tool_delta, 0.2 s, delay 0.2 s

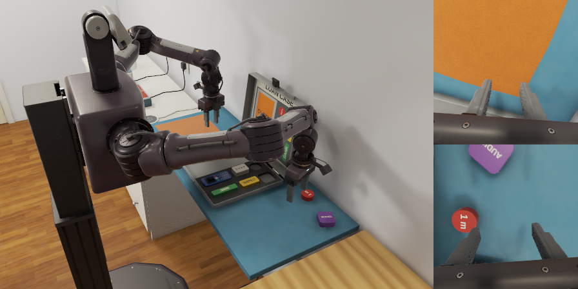R 267 812 935, 0 100 0, -68 0 -73, 74. L -23 806 1391, 0 100 0, 76 0 65, 40. Base. Camera 1700, 0 55 83, 100 0 0

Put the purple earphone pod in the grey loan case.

R587492503501500566500 L500500500 B500500500
